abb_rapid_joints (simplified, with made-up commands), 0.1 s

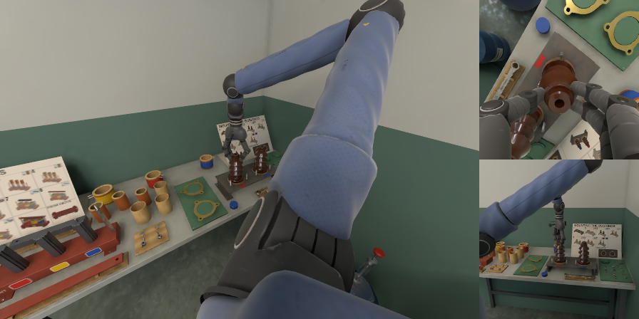R joints 24 127 -40 118 -63 23 107, 380 -758 198, 1 0 -100, 100 -6 1, 36, tips 0 -32 176, 15 27 178, -15 27 178. Torso joints 612. Base. Head -68 32. Camera 86 -93 640, 32 -78 -53, -93 -38 0
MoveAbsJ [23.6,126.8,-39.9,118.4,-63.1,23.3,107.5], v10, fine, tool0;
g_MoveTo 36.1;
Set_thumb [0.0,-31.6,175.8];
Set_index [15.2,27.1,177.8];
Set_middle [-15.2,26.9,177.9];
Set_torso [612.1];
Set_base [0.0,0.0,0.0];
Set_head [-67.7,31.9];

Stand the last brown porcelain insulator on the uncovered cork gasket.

MoveAbsJ [23.8,126.6,-40.2,118.6,-63.0,23.0,107.6], v20, fine, tool0;
g_MoveTo 21.2;
Set_thumb [0.0,-4.3,165.3];
Set_index [15.2,5.0,169.8];
Set_middle [-15.2,3.6,169.7];
Set_head [-67.6,31.9];
